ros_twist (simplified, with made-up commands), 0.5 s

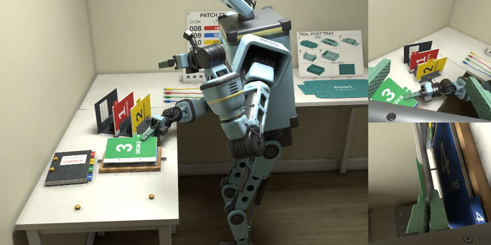R 469 177 917, 58 79 -18, 0 -23 -97, 5. L 322 286 1284, 54 -78 -32, -83 -55 -5, 110. Base. Camera 317 1637 1692, -1 -90 -43, -100 3 -2

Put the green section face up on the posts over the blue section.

right_twist: {linear: {x: 0.000, y: 0.001, z: -0.014}, angular: {x: 0.00, y: 0.00, z: 0.00}}
right_gripper: {position: 0.000}
left_twist: {linear: {x: 0.000, y: 0.000, z: 0.000}, angular: {x: 0.00, y: 0.00, z: 0.00}}
left_gripper: {position: 0.110}
cmd_vel: {linear: {x: 0.000, y: 0.000}, angular: {z: 0.000}}
